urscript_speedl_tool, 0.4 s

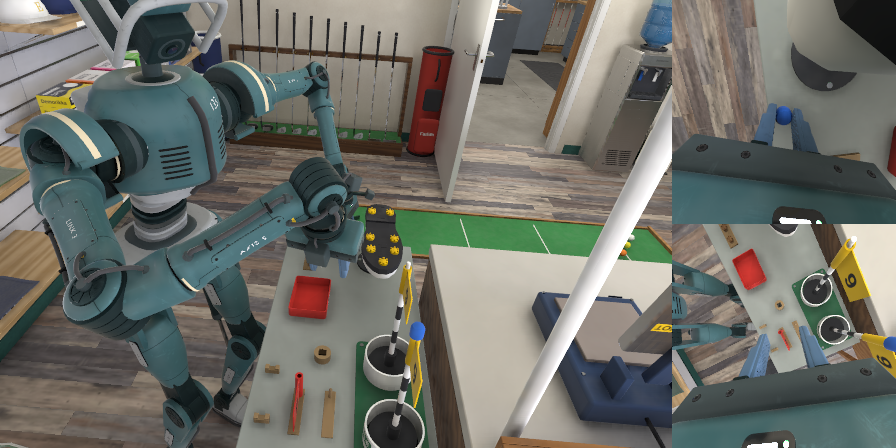R 15 471 560, 11 93 35, 95 0 -30, 42. L 93 797 1107, 27 96 -10, -37 1 -93, 22. Base. Camera 836, 3 56 82, 100 -6 0

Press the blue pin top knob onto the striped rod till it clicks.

speedl(in_tool([0.000, 0.000, 0.000, 0.00, 0.00, 0.00]), a=5) # right
rq_move(158) # right
speedl(in_tool([0.042, 0.117, -0.153, -0.05, -0.01, 0.15]), a=5) # left
rq_move(253) # left
set_base([0.000, 0.000, 0.000])
